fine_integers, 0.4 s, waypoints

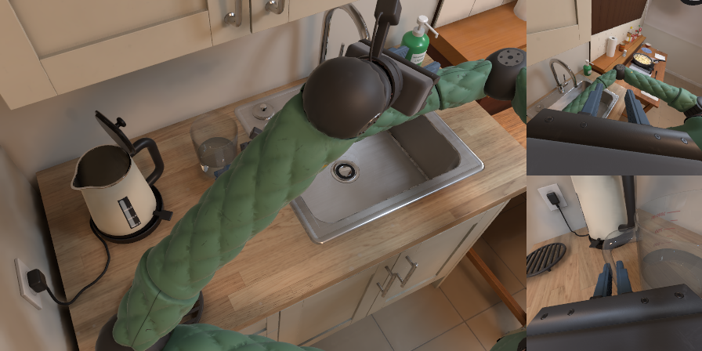R 792 388 984, 23 91 -34, 97 -24 2, 10. L 513 162 1487, 36 -85 -37, -92 -39 0, 40. Camera 155 572 1930, 52 -24 -82, -44 -90 -1
79227,38791,98449,-16630,-13154,-11836,956,51303,16165,148711,18243,-12131,12323,3954

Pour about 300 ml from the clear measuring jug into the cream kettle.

79213,38880,99282,-16676,-13038,-11716,0,51349,16165,148693,18246,-12130,12322,3955
